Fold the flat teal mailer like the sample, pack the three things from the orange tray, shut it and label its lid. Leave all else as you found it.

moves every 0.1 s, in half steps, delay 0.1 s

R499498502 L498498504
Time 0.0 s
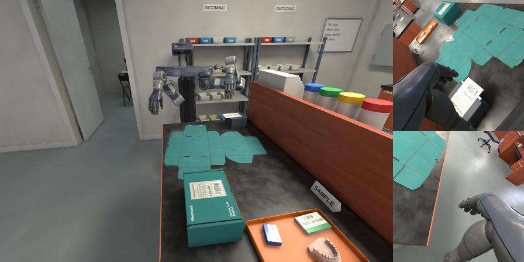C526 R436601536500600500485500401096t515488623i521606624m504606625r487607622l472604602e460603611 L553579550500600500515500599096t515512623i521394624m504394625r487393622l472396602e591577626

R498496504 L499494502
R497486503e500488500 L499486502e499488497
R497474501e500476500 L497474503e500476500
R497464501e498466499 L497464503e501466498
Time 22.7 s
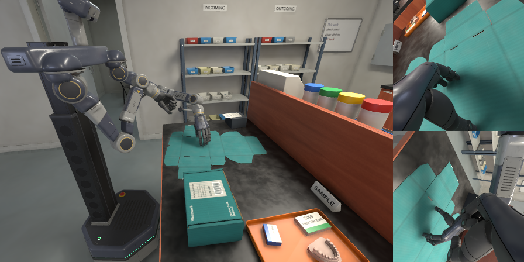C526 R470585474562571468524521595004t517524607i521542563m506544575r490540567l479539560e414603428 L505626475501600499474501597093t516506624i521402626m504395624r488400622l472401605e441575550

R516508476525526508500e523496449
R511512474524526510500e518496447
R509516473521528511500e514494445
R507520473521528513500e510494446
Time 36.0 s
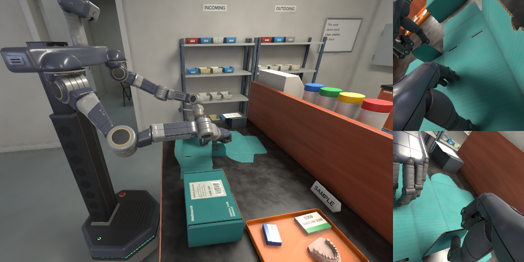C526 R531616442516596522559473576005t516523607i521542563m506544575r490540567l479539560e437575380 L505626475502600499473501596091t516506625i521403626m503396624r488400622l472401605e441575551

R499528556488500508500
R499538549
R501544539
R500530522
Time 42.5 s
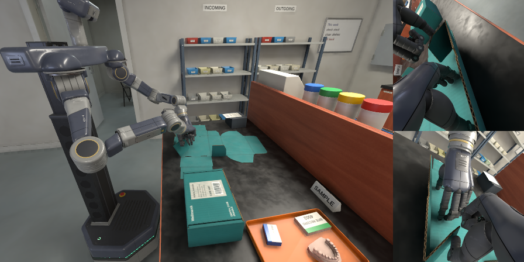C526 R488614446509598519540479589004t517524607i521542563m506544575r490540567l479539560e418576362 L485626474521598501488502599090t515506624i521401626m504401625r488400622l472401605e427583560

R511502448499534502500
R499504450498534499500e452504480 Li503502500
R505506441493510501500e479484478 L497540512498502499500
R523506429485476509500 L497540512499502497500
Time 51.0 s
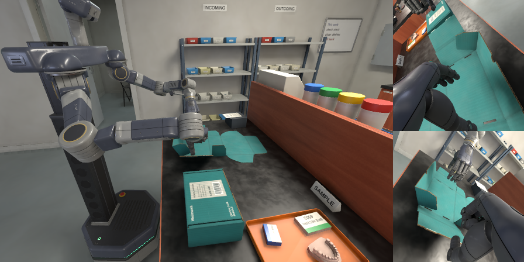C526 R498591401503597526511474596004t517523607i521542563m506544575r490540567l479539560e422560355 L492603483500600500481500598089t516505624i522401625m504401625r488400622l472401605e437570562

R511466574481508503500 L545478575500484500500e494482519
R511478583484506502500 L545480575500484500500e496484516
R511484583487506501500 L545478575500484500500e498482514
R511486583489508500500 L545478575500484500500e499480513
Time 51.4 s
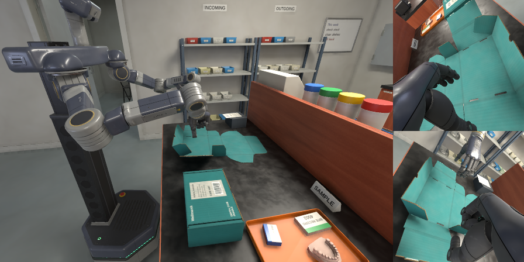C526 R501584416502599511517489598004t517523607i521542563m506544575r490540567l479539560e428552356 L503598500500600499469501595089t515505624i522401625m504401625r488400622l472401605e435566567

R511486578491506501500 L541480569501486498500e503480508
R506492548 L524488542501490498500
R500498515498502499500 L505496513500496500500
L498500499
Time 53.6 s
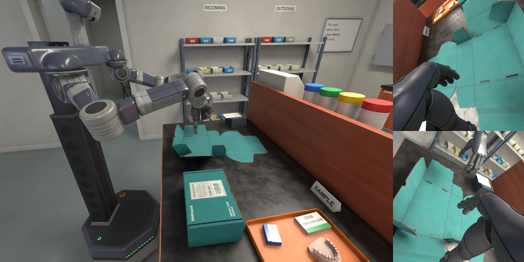C526 R503582429502600505521495598096t515489624i524605625m506601625r490540567l478539560e435547361 L510595512500600499460501592089t515505624i522401625m504401625r488400622l472401605e435562569

hold
Lt500501500i499498500m500508500r500502500
Lt500503500i497496499m500530492r500523498l501510504
Lt500505500i495495499m501550469r501551480l504535502
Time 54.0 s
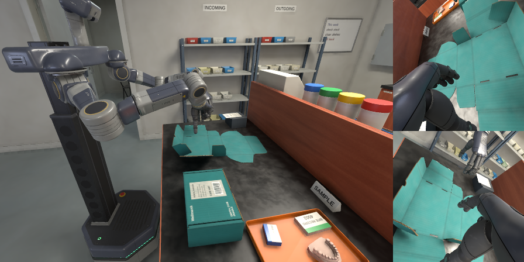C526 R503582429502600505521495598096t515488623i524606624m506606625r490540567l478539560e435547361 L510595512500600499460501592088t515506624i521400625m504406625r488402622l472401605e435562569

Lt500505499i495496499m502544454r502554454l507558481
Li497497499m502523460r502533450l506548455
Lr501509466l503523457
Lm500501493l500501475
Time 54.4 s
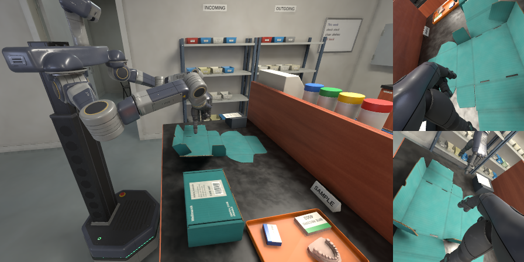C526 R503582429502600505521495598096t515488623i524606624m506606625r490540567l478539560e435547361 L510595512500600499460501592071t515511623i516395624m506456578r489460573l479463576e435562569

Lt500501500l500499494
R499502508t500507501i500495501m500494500 L500502500t500491501i499505501m500500499l500499496
R502518538497500501500 L509516499502500501500t500484501i499512502
R503536566495502502500i500495500m500494500e531504535 L519530497504500502500t500486501i499512501
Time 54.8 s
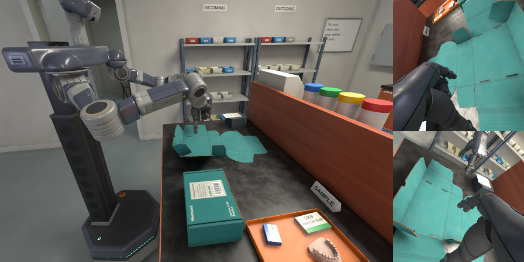C526 R503583430502600505521495598096t515491624i524602625m506603625r490540567l478539560e436547361 L511596512500600499460500592067t515509624i515398625m506456574r490460567l478461561e435562569

R507544578495504502500t500505501i500498500m500498500r500500499e533504540 L522536498504498502500i500513495
R505548576496504500500t500500501 L520536498i500511490
R503558562496502500500t500499500 L519534497504498500500t500500497i501513483
R502568546 L519534495t500495494i501511487
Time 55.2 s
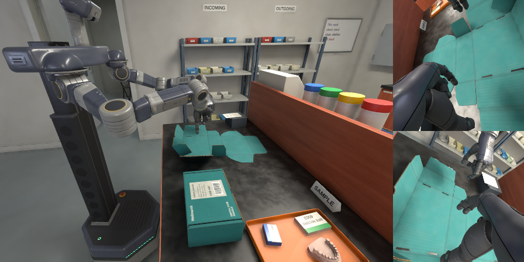C526 R505593447500600501523499597089t515495625i524599625m506600625r490540566l478539560e443549369 L516604511498600502460498591045t515496625i515416618m506456574r490460567l478461560e438564565

R501578529e508536527 L522534494504500502500t501489486i502510493
R499586513e499538517 L521534496504498502500t501489484i501505498
R498586504e494542515 L521534496t501490488i501505500
R496584500500502500500e493544517 L519534497503500499500t500491494
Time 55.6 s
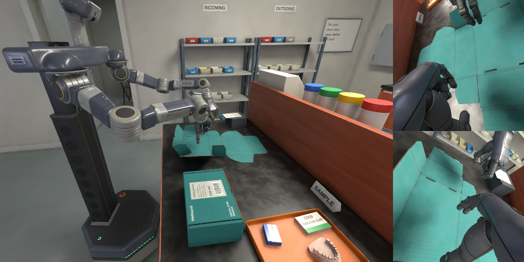C526 R506612452499600500523500597090t515494624i524599625m506600625r490540566l478539560e444556375 L521612511497600505459495591027t516484610i517428608m506456574r490460567l478461560e442564560

R496572500e493538517 L519534497504500500500t499500500i500504499r500500499l501500499
R498558499e496530516 L521534496504498502500t500494498i501509497m500500497r500500497l501500498
R498548499 L521534496504498502500t501498499i500499500m500501500r501500500l501500500
R496538498 L519530497t501497499m500500501r500500501
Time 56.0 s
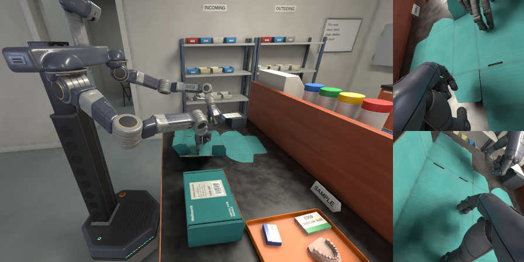C526 R505626453499600501524500597090t515494624i524599625m506599624r490540566l478539560e443564378 L526620510496600507458492590018t516478607i518435606m506456573r490460565l479461559e445565554

R496534494 L512518498i499495501r500500501
Rt500502501m500503502 Lt500499500
hold
L503500499502500501500
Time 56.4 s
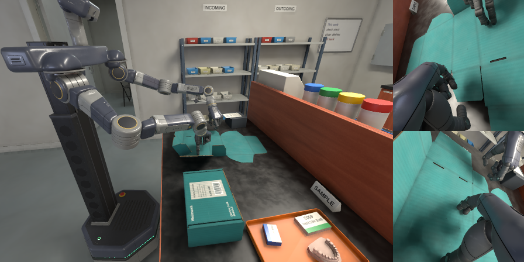C526 R506626453501600501524499597091t515493624i524599625m506597624r490540566l478539560e443566379 L527624510496600508458492590018t517476606i517430607m506456574r490460566l479461560e448565550

Rt500503501m500504503
Rm500505503 L501500498i503506502
Rt499504501i500501500m500506503 Li503509497
R494534493 L501500498i503510495
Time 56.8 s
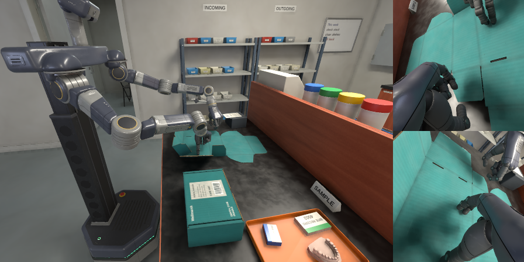C526 R506626453501600502524498597090t516493625i524599625m507597625r490540566l478539560e443566379 L528624510496600508458491590016t517476606i519433608m506456574r490460566l479461560e448565549

Rm499506502 Li502509495
Ri500499500m499507502 Li502509494
Rt498503500 Li501508494
Li500508493
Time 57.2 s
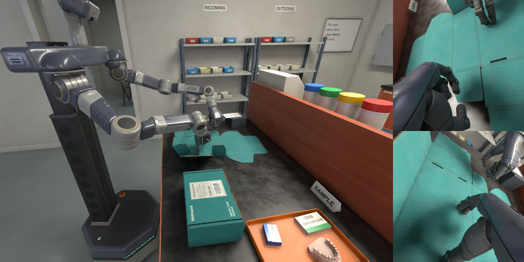C526 R506626453501600502524498597090t516494625i524599625m507597625r490540566l478539560e442566379 L527623510496600508458491590010t517476606i522445601m506456574r490460566l479461560e448565550

Rm498508502 Li499507493
Rt498504500m498508501 Li499506493
Li499506492
Rm498509501 Li499505492
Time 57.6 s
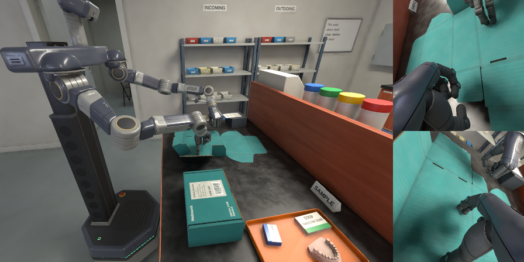C526 R505626453501600502524498597090t515494624i524599625m506598625r490540566l478539560e442566378 L527623510496600508458491590006t517476606i521454592m506456574r490460566l479461560e448565549

Li500505492
Li500504492
Li500504492
Li499503492
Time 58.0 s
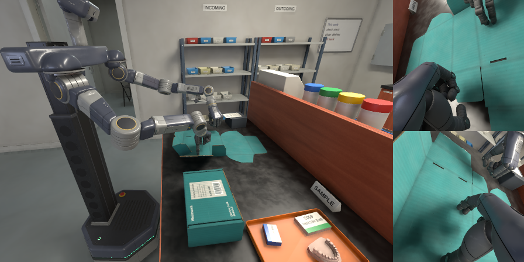C526 R505626453501600502524498597090t515494624i524599625m506598625r490540566l478539560e442566378 L527623510496600508458491590003t517476606i520460581m506456574r490460566l479461560e448565549

Rt499504501m499509501 L504502500i499502492
L506502500i500502492
Rm499510501 Li500501493
Li500499495
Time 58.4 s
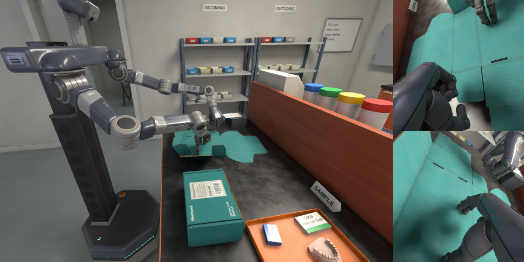C526 R505626453501600502524498597090t515494624i524599625m506598625r490540566l478539560e442566378 L528623510496600508458491590001t517476606i520463571m506456574r490460566l479461560e448564549

Rt498504501 Li500498497
Rm498510500 Li500498497
Rm498511500 L502512501i501498497
Rt498504501 L504534502i501497497
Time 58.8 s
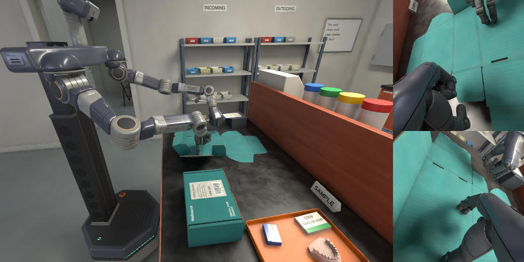C526 R505626453501600502524498597089t515494624i524599625m506599625r490540566l478539560e442566378 L528624510496600508458491590002t517476606i520461566m506456574r490460566l479461560e448564549

L502544501
L503538499
L502526501
hold
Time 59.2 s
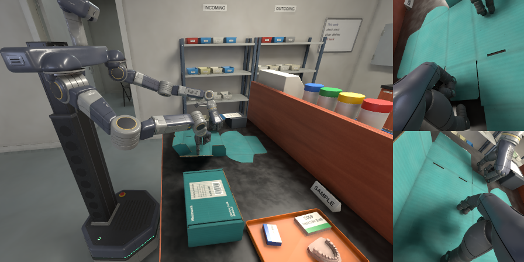C526 R505626452501600502524498597089t515495625i524599625m506599625r490540566l478539560e442566378 L528631510496600508458491590004t517476606i521458563m506456574r490460566l479461560e449567546

Rm498511500 L503504499
Rt498503501
hold
Rm499512500 L503504497
Rt499502500 L504504491
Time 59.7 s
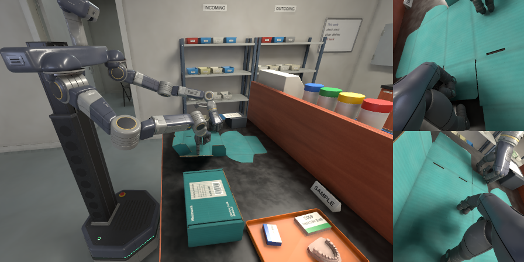C526 R505626452501600502524498597089t515495625i524599625m506599625r490540566l478539560e442566379 L528632510496600508458491590004t517476606i521458563m506456574r490460566l479461560e449567545

Rt499500500i500499500m500503501 L502504484
Rt500504501i500497501m500497501r500500498l500501498 L502504484
R497534497497498503500t500508502i500496501m500494501r500500497l501500497 L502500486
R496534494t500508502l501501497 L501492492
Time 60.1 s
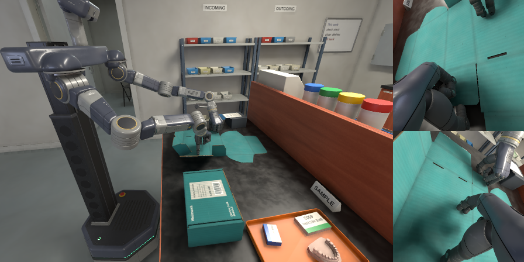C526 R506626453501600502524498597090t515494625i524598626m506599625r490540565l478539559e442566379 L528632507496600509458491590004t517476606i521458563m506456574r490460566l479461560e449567544

Rr500500497l501501497 L501490498e498492510
Rt499507501m500497501r500500497 L500492511
Ri500499500l500500498 L500502515
Rr500500497l500500498 L501512509
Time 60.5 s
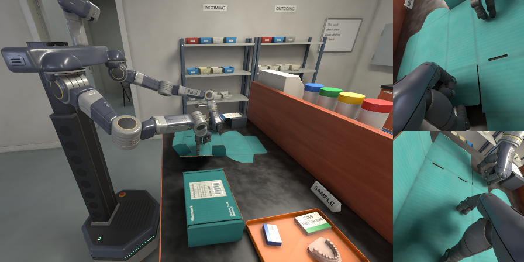C526 R506626453501600502524498597089t516493625i524597626m506598624r490540561l479540555e442566379 L528630508496600508458491590004t517476606i521458563m506456574r490460566l479461560e449566546

Rt499507501m500498501 L501514498
Rt499505501i499500500r500501498l500501499 L502506490
Rm500499501r499501500 L502504486
Rt500504501i500501500r499501502l500500501 L500504485
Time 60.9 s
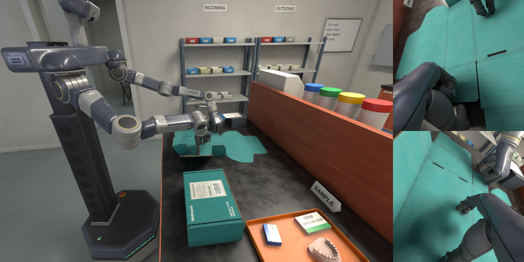C526 R506626453501600501524499597090t516493624i524597626m506599624r490541559l479540553e443566379 L528632508496600508458491590004t517476606i521458563m506456574r490460566l479461560e449567545

Rt500503501r500500503l500499502 L501500487496500498500
Rm500500502r500500503l501499503 L500492489491500496500
Rt499502501r500500503 L499484491487500495500t501499500
Rm500500501l501500502 L501480492485500494500
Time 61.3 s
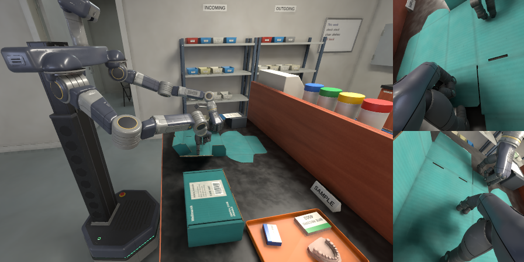C526 R506626453501600501524498597090t516493624i524597626m506598624r490541561l478540555e443566379 L528631507498600505458494590005t515478607i521458563m506456574r490460566l479461560e448568546

L502478490483500493500
Rt499505501i499500500m500499501 L499474487479500489500
Rt499507501i500499500m500498501r500500498l500500499 L501468483471500486500
Rr500500497l500500498 L499466480469500487500
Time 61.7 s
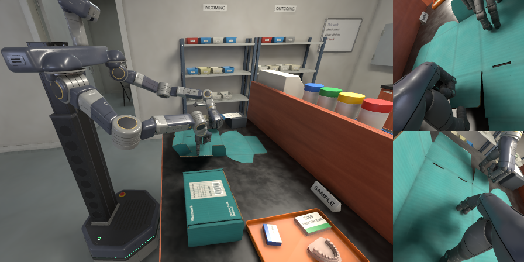C526 R506626453501600502524498597090t516493625i524597626m506598624r490541563l479540557e443566379 L529626506504600493458508590006t515478607i521458563m506456574r490460566l479461560e444571550

Rt500506501 L501468477471500486500
Rt500505501i500501500m500499501 L500472474473500487500e482520508
Rt500504501 L500476470478500491500e488514502
Rt500503501m500500502r500500501l500500501 L501480466
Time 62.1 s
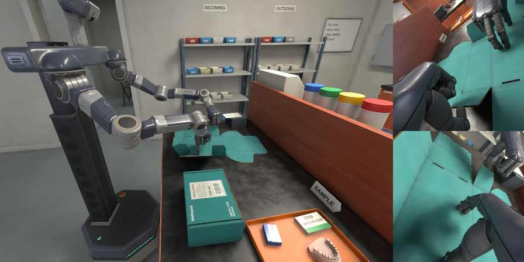C526 R506626453501600501524498597091t515492624i524597626m506598624r490541561l479540555e443566379 L529618502514595471460532586005t516477606i521458563m506456574r490460566l479461560e439576553

Rr500500502 L503486456
Rl500500502 L503494445504500502500
Rt499502500m500500501r500500502 L502502438511500505500
Rt499503501 L504508439522500509500
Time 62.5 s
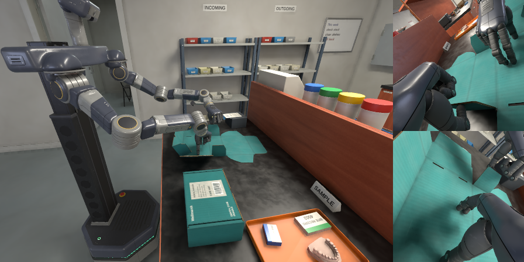C526 R506626453501600502524498597090t516493625i524597626m506599624r490541562l478540556e443566379 L529615493515594468460535585004t516477606i521458563m506456574r490460566l479461560e440576550

L503514441525500513500
L502522442518500509500
Rt499504501m500499502 L502532447511500505500
Rt499506501i500499500m500498501r500500498l501500499 L502542453
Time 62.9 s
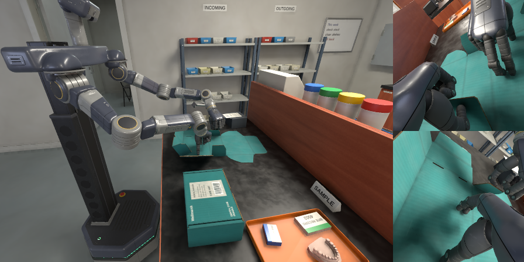C526 R506626453501600502524498597090t516493625i524598626m507599624r490541563l478540557e443566379 L529618480508598483458519589005t516477606i521458563m506456574r490460566l479461560e447572543

Rt499507501i500498500r500500497l501500498 L503540467e504506474
Rm500497501 L502522486e502502490
Rt500506501i500499500r500501497l500501498
Rt499505501m500498502
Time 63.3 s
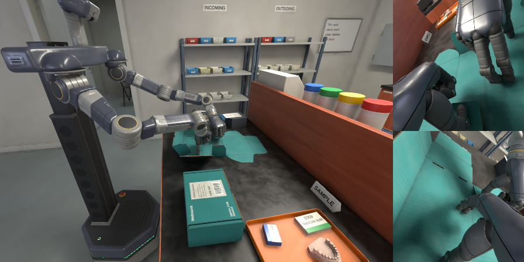C526 R506626453501600501524499597091t516493624i524598625m507599624r490541561l479540555e443566379 L529625473507599485458517589004t517477606i521458563m506456574r490460566l479461560e449572538

Rt499504501i500500501m500499502r499500500
Rt499503501r500499502l500499501 L501500503
Ri500501500l501499502 L501480520
Ri500500499r500500502 L500456543498500499500
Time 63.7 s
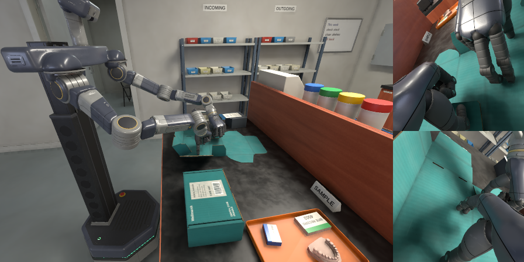C526 R506626453501600501524498597090t516493625i524597626m507599624r490541560l478540555e443566379 L529625473507599485458517589004t517476606i521458563m506456574r490460566l479461560e448572538

Rt499507501i500498500m500497501 L499454560489500495500
R494532493t499509501i499497500m500496501r500501498l500501498 L499468566480500492500
R490508494497498503500t499508501i499498500 L499490571476500490500
R483480493497496503500t500507501i500499500m500498501r500500497 L498506573478500491500e466526529
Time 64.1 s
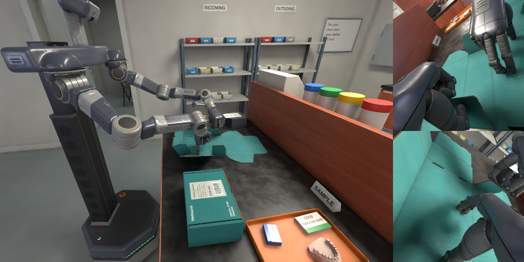C526 R506626453501600501524499597091t516493624i524597626m507599624r490541562l479540556e443566379 L529616485511597477459526587004t517476606i521458563m506456574r490460566l479461560e444574547

R460470497499490502500t500502500r500500499 L483492569500492500500e468504547
R435474499500484500500t500495499i500503500m500503501r500499506l500499505e480490466 L458464565525480513500
R420488500500482500500i500503500r500499506e476498469 L432454550530472517500
R421500498500482500500m500502500e476508475 L415460534522468515500
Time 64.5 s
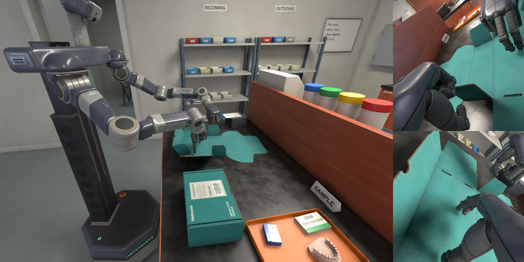C526 R498623452500600500517500599085t515498625i524597626m507597625r490541561l479540555e440564373 L526614501512597478453525584004t517476606i521458563m506456574r490460566l479461560e436575559

R444528499500486500500r500500502e479522489 L404470517513470510500
R472556499500492500500e485530505 L401476504506470507500
R487546499500496496500 L399480499500470504500
R492532494496498490500 L398482497501470503500
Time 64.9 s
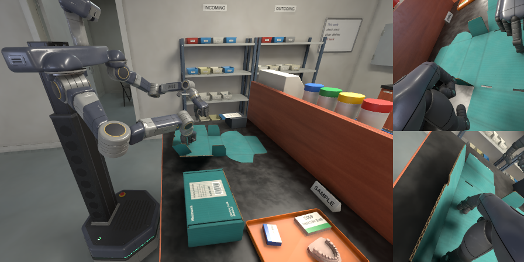C526 R486626453501600502507498600090t515493624i524599626m507597624r490540566l478540559e435568370 L505606507509599492432512572004t517476606i521458563m506456574r490460566l479461560e421575572

R492532492497500486500t501502501m500503502 L399492489500470500500
R492532492498500484500 L401504477498470495500
R494534493498498484500t502502501m501504501 L406520472495472491500
R496534494499498487500 L415534471493474491500e390566452
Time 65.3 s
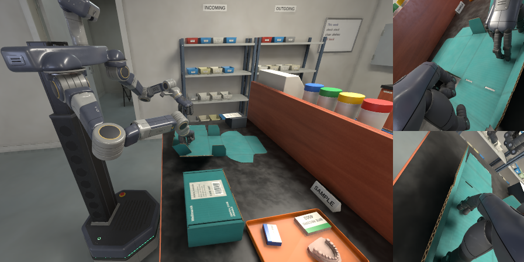C526 R486626453513599501507498600090t513493624i523600625m506597625r490540566l478540559e432569367 L483604505513599493417514554004t517476606i521458563m506456574r490460566l479461560e402585573

R496534494498498490500t503502500i501499500m501503500 L443556476494482493500e401542461
Rt504503500m500500499 L476584486497492497500e433510485
Rt505503500i503499500m500499500 L494572493e468492504
Rt506503501 L500534500
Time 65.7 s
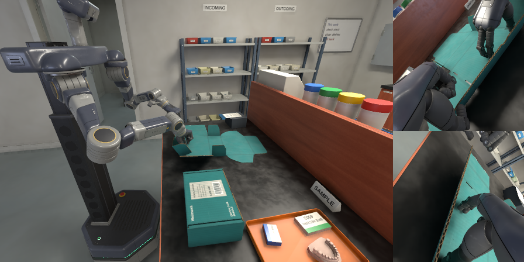C526 R485626453521598501506498600093t512493624i522600625m507601626r490540566l478540559e430570365 L470616500520598491412522541004t517476606i521458563m506456574r490460566l479461560e381594566

Rt506504501i504498500m500499500
Rt506504501
hold
R500532494t507505502i504498501 L519498501501508503500
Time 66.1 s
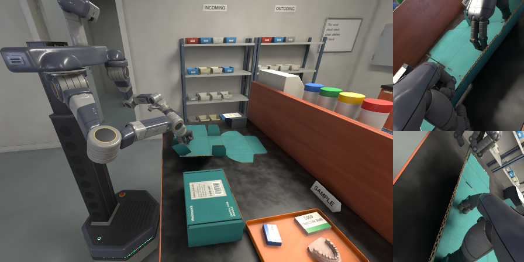C526 R485626453521598501506498600092t513493623i523600624m506599625r490540566l478540559e430570365 L469621500519598491412521542004t517476606i521458563m506456574r490460566l479461560e380593566

L542492504501518503500
Rt507506502i504497501 L553484498500526500500
Ri503497501 L553476492500530500500
Rt507506501 L547474480500534500500
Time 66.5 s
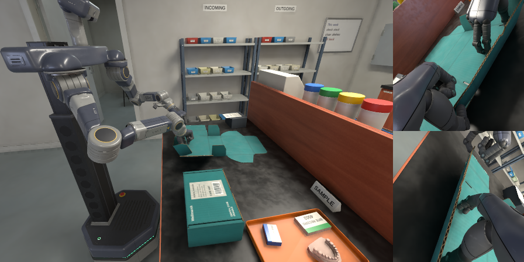C526 R485626453521598501506498600092t514493624i524600625m506599625r490540566l478540559e430569366 L478618500517598489419520555004t517477606i521458563m506456574r490460566l479461560e390589571

L537476468498534499500
R499534493499500502500i503497501 L528480458498534499500
Rt507507502 L521486450498534499500
Ri502497501 L508492445500534500500
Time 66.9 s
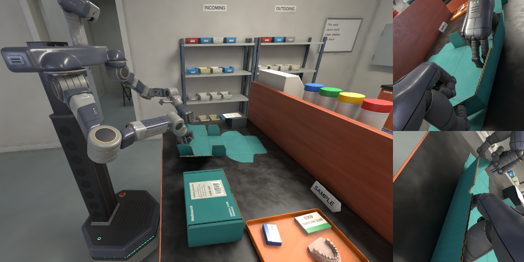C526 R486626453521598501507497600092t515493624i525600625m506599625r490540566l478540559e430570365 L485613493514598485436520574005t517477607i521458563m506456574r490460566l479461560e408579576

R496534494t507508502 L496498442500534500500e552480489
L484506444500534500500
Ri501496501 L474512448500534500500
Rt507508502 L478512465500524500500
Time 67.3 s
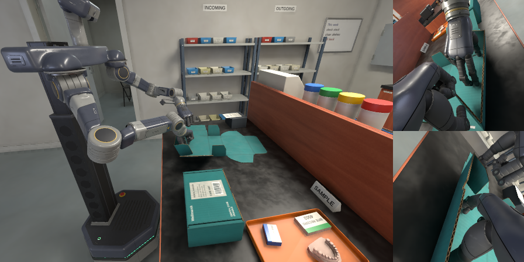C526 R486626453521598501507498600092t515493624i524600625m506599625r490540566l478540559e430570365 L483613481509598482458520588005t516477607i521458563m506456574r490460566l479461560e419575573

L490506487499510502500
Rt507509502 L497502497
hold
hold
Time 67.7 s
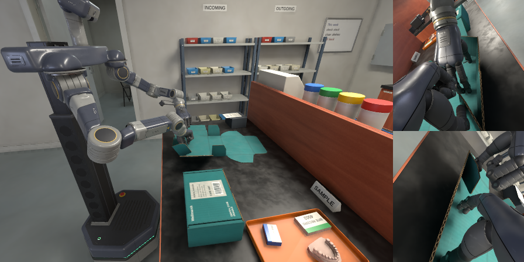C526 R485626453521598501507498600091t514493624i524600625m506599625r490540566l478540559e430570365 L480614477507598481465520591005t516477606i521458563m506456574r490460566l479461560e422576571

Ri501495501
hold
Rt508509501
hold
Rt508510501
Ri501494502
hold
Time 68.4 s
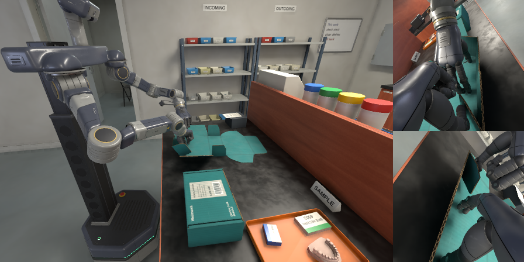C526 R485626453521598501506498600092t514493624i524600625m506599625r490540566l478540559e430570365 L480614477507598481465520591004t516477606i521458563m506456574r490460566l479461560e422576571

Rt508511502 L505498504500496500500
L516494524500482500500
Ri501493501 L526490543500470500500
L522492552500466500500
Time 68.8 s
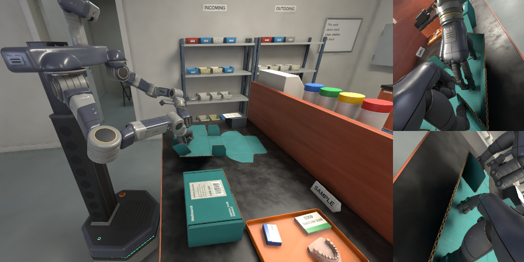C526 R485626453521598501506498600091t515493624i524600626m506599625r490540566l478540559e430569365 L483613481509598482456520588004t517476606i521458563m506456574r490460566l479461560e420576572

L513498553500466500500e457504519
Rt509512503 L502506553500466500500e449510518
Ri501492501 L501508555502476501500e456504517
R498534495498500499500 L523510564510504506500
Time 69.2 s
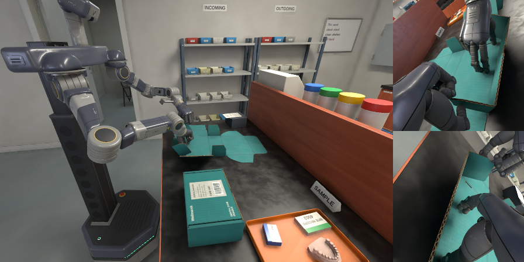C526 R485626453521598501506498600092t514493624i524600625m506599625r490540566l478540559e430570365 L485613493514598484436521574004t517476606i521458563m506456574r490460566l479461560e411577576

R498534495499500497500 L546512573515530511500
R498534495500500496500t509512502 L548512578515544511500
R498534495500500496500t509513502 L537516582514548508500
R499534493499500497500e492510499 L525520586515548506500
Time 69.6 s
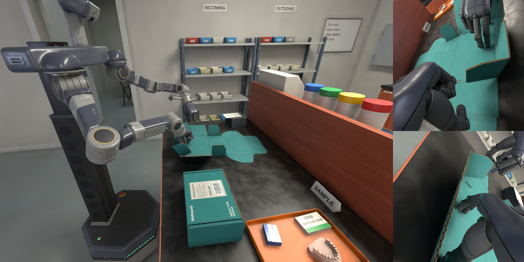C526 R485626453525597501506497600092t515493624i524600625m506599625r490540566l478540559e429570365 L493616510504600493453508588004t517476606i521458563m506456574r490460566l479461560e415569579

R499534493499500497500e494508500 L516530587516546504500
Ri501492502 L515544580519542506500
Ri501491502 L513554564520532504500
L507560535514518502500
